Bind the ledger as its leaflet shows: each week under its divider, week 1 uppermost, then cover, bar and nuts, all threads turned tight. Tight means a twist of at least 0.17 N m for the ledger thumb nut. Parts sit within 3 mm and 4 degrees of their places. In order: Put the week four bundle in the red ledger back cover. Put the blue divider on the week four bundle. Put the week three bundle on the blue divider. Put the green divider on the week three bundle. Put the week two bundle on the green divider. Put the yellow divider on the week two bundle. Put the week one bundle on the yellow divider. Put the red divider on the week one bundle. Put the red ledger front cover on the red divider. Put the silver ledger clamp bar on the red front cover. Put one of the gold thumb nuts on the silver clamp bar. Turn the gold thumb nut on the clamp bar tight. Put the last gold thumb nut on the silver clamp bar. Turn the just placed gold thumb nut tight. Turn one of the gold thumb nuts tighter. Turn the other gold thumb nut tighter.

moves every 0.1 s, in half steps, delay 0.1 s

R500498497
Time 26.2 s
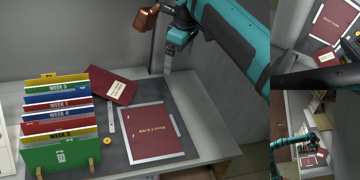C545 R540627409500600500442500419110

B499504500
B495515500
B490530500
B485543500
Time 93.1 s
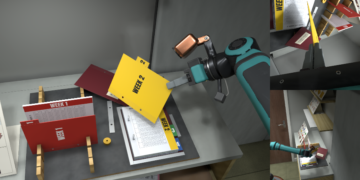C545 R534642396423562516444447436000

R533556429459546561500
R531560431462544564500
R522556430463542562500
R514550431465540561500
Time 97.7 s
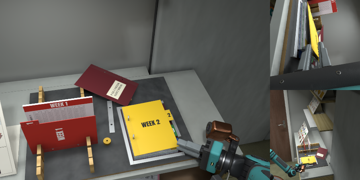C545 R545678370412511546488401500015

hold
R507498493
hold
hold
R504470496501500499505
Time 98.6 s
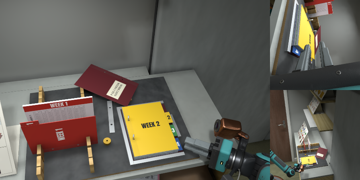C545 R548670368411511544486401497020

R435442525542460476500
R427450531545456473500
R422454531547456473500
R421456532547456472500
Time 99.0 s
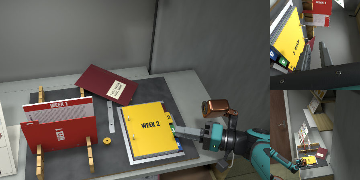C545 R538662372405516528476407472020

R423456531549454473500
R422456532549454471500
R423458532548454472500
R423458533548454471500
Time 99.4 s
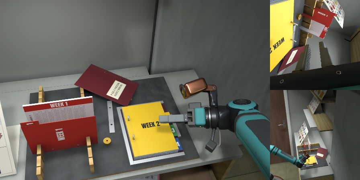C545 R526655377404526510473422443020

R426458533548454471500
R425458535548454472500
R427458536547456472500
R428458537547456473500
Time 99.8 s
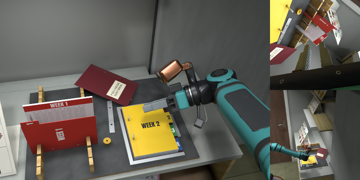C545 R514649383409541494480444419020

R429460537548456472500
R428458538549456473500
R428460538548456472500
R429458538547456473500
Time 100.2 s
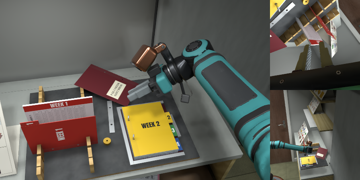C545 R503643389419557486495470405020

R429462538546456472500
R422478534543460475500
R416500525537464478500
R416534509525476486500
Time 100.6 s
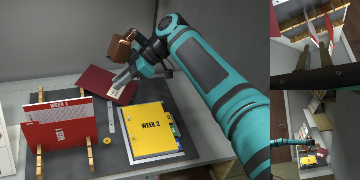C545 R491639396433572485515493401020

R420560495
R430574486505496498500
R437572484
R446562484
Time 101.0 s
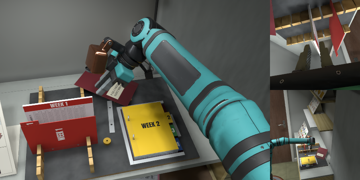C545 R478648396438577485523500403020

R454554485
R469534490
R484518492
hold
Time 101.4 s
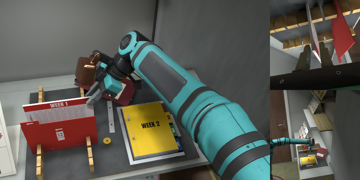C545 R471656394437577485523500403020

hold
hold
R501498498500500500480
hold
hold
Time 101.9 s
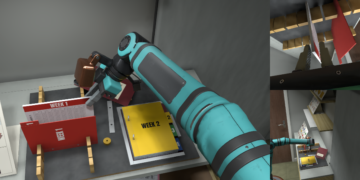C545 R471657394437577485523500403019

hold
R503492497
R522476501
R543452507
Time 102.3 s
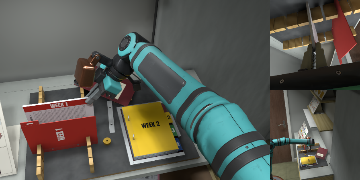C545 R471657394437577486522500403005

R576426513
R601410520
R627416525
R649432531
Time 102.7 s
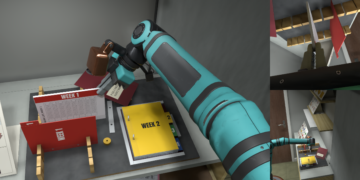C545 R483646397437577486522500403005

R665456534
R673472536500502500500
R675484531497508501500
R669490521492518503500
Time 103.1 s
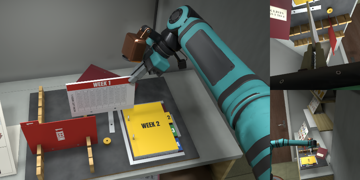C545 R508639402437576486522500402005

R640498495482534505500
R607504469473552508500
R572508446464566510500
R550508434461574511500
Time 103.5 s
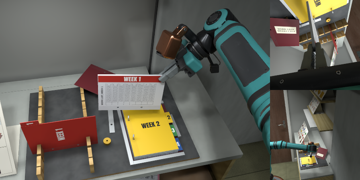C545 R529639402433573491504490401005

R536504428459576512500
R527500427460576511500
R517496428460574513500
R513496433459574517500
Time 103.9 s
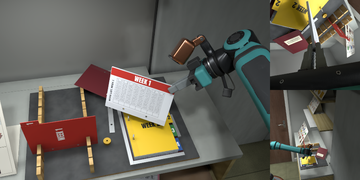C545 R535640392427568504465468412005

R512504441456570526500
R517516450456564535500
R523532459456556547500
R528546465457550555500
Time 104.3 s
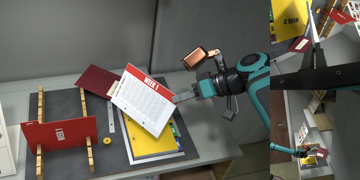C545 R538642382421558519443440444005

R526554468460546561500
R522556470462544564500
R515554468464542564500
R506550466465540561500
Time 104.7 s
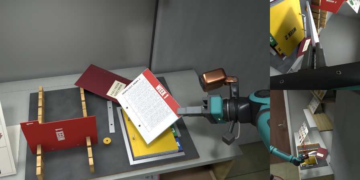C545 R541650378412538528455416470005

R501542468469534554500
R495534470472530547500
R495532476479524537500
R494530482486518528500
